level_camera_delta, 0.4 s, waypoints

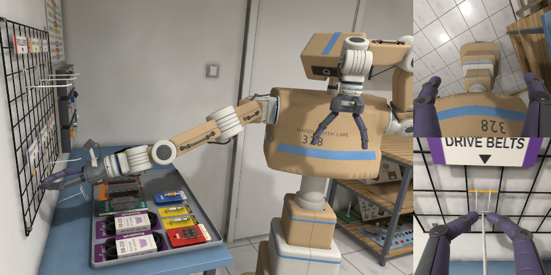R -385 341 661, -92 22 -31, -32 1 95, 11, tips 0 -13 146, 0 14 146. L 418 227 815, 0 100 0, -100 0 9, 126, tips 0 75 146, 0 -74 147. Base. Camera 566, 2 28 96, 100 -7 0

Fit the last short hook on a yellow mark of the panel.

R505500502500500500507t500496500i500503500 B500500500
